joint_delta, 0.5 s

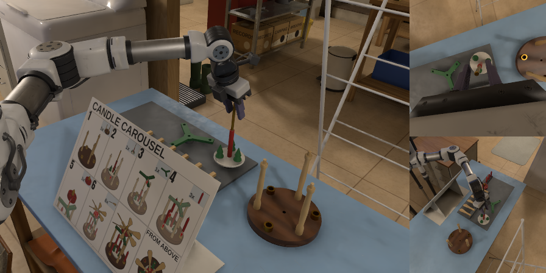R joints -52 92 85 87 100 77 -33, 885 73 189, 37 -2 -93, -6 -100 0, 34. Torso joints 674. Base. Camera 199 -473 685, 60 57 -56, 71 -70 5

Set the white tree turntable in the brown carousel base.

R501500500498498501502466
